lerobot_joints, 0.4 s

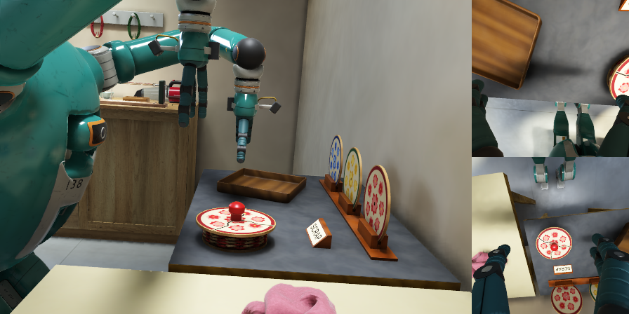R joints 140 58 -79 116 121 -89 0, 369 -52 244, 0 0 -100, 2 100 0, 126, tips 0 -73 146, 12 72 147, -12 72 147. L joints 124 70 -89 113 -76 85 -22, 463 182 131, -1 7 -100, 1 -100 -7, 126, tips 0 101 126, 12 -99 131, -12 -99 131. Torso joints 397. Base. Camera 486 -883 338, -3 98 -20, 100 5 6
{"right_j1.pos": 139.7, "right_j2.pos": 57.5, "right_j3.pos": -79.3, "right_j4.pos": 116.1, "right_j5.pos": 121.0, "right_j6.pos": -88.9, "right_j7.pos": 0.2, "right_grip.pos": 100, "right_thumb_x.pos": 0.0, "right_thumb_y.pos": -73.5, "right_thumb_z.pos": 145.7, "right_index_x.pos": 11.5, "right_index_y.pos": 72.1, "right_index_z.pos": 146.9, "right_middle_x.pos": -11.5, "right_middle_y.pos": 72.1, "right_middle_z.pos": 146.9, "left_j1.pos": 124.4, "left_j2.pos": 70.4, "left_j3.pos": -89.3, "left_j4.pos": 112.8, "left_j5.pos": -75.5, "left_j6.pos": 85.3, "left_j7.pos": -22.2, "left_grip.pos": 100, "left_thumb_x.pos": 0.0, "left_thumb_y.pos": 101.0, "left_thumb_z.pos": 126.4, "left_index_x.pos": 11.5, "left_index_y.pos": -98.7, "left_index_z.pos": 131.0, "left_middle_x.pos": -11.5, "left_middle_y.pos": -98.7, "left_middle_z.pos": 131.0, "t1.pos": 397.4, "forward.pos": 0.0, "left.pos": 0.0, "turn_left.pos": 0.0}

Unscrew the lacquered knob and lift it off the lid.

{"right_j1.pos": 138.5, "right_j2.pos": 56.9, "right_j3.pos": -82.4, "right_j4.pos": 115.4, "right_j5.pos": 118.5, "right_j6.pos": -86.4, "right_j7.pos": 11.4, "right_grip.pos": 75, "right_thumb_x.pos": 0.0, "right_thumb_y.pos": -57.9, "right_thumb_z.pos": 145.4, "right_index_x.pos": 11.5, "right_index_y.pos": 52.1, "right_index_z.pos": 146.6, "right_middle_x.pos": -11.5, "right_middle_y.pos": 52.1, "right_middle_z.pos": 146.6, "left_j1.pos": 124.0, "left_j2.pos": 69.2, "left_j3.pos": -89.4, "left_j4.pos": 112.7, "left_j5.pos": -76.0, "left_j6.pos": 84.7, "left_j7.pos": -21.3, "left_grip.pos": 100, "left_thumb_x.pos": 0.0, "left_thumb_y.pos": 93.1, "left_thumb_z.pos": 132.1, "left_index_x.pos": 11.5, "left_index_y.pos": -89.6, "left_index_z.pos": 136.2, "left_middle_x.pos": -11.5, "left_middle_y.pos": -89.6, "left_middle_z.pos": 136.3, "t1.pos": 397.3, "forward.pos": -0.2, "left.pos": 0.0, "turn_left.pos": 0.0}
